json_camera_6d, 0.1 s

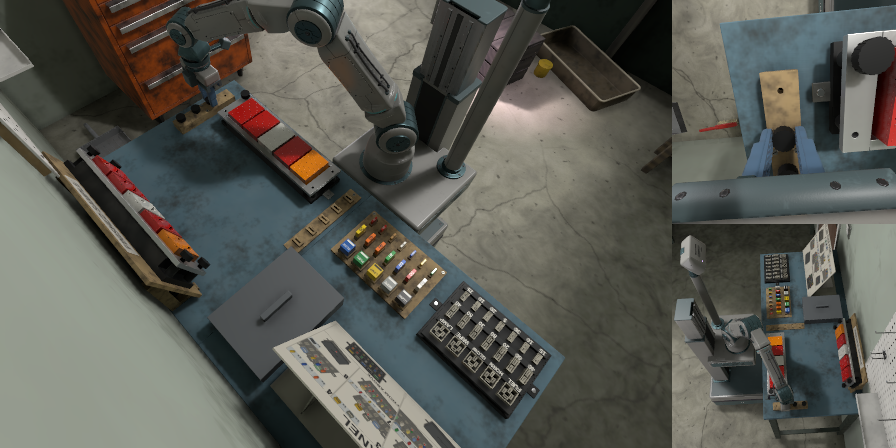R -365 -362 1113, -4 47 88, 71 64 -31, 24. Base. Camera 873, 5 -47 -88
{"arm": {"position": [-0.365, -0.362, 1.113], "rotation": [0.705, -0.612, 0.357, 0.708, 0.637, -0.306], "gripper": 0.024}, "base": [0.000, 0.000, 0.000]}

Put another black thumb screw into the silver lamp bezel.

{"arm": {"position": [-0.365, -0.366, 1.106], "rotation": [0.705, -0.613, 0.357, 0.708, 0.637, -0.306], "gripper": 0.010}, "base": [0.000, 0.000, 0.000]}
